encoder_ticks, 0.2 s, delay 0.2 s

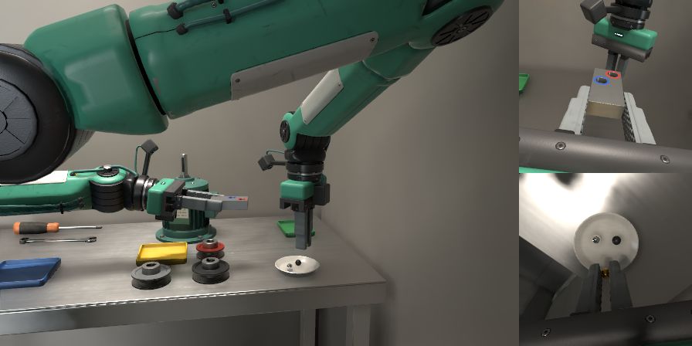R joints 6 109 -30 109 102 -63 -41, 408 -598 63, 0 0 -100, 78 -63 0, 10. L joints 67 -15 -87 68 -46 20 -69, 461 -440 132, -17 -98 -13, -98 17 0, 36. Torso joints 610. Camera -313 -396 327, 97 -16 -18, -16 -99 0
2119,3284,1709,3285,3203,1334,1583,10,2807,1883,1063,2820,1520,2271,1260,36,610

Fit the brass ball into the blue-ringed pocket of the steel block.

2186,3352,1759,3295,3293,1236,1432,0,2804,1883,1066,2819,1520,2272,1256,1,611
